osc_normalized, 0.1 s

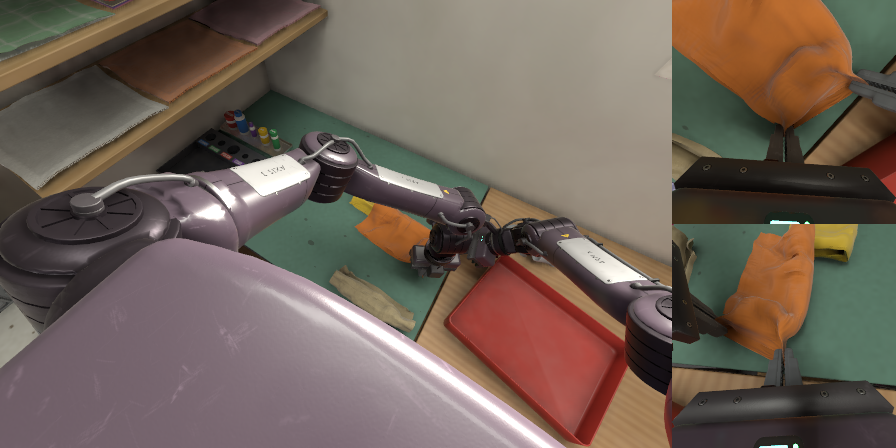R 581 -46 26, -11 57 -81, 98 18 0, 3. L 472 -8 24, 1 0 -100, 51 -86 0, 2. Base. Head 35 59. Camera 114 38 746, 41 29 -86, 57 -82 0

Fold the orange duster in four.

[-0.004, 0.003, 0.041, 0.006, -0.003, -0.016, 0.94, 0.002, 0.012, 0.041, 0.004, -0.012, -0.025, 0.94, 0.000, 0.000, 0.000, 0.000, 0.000]
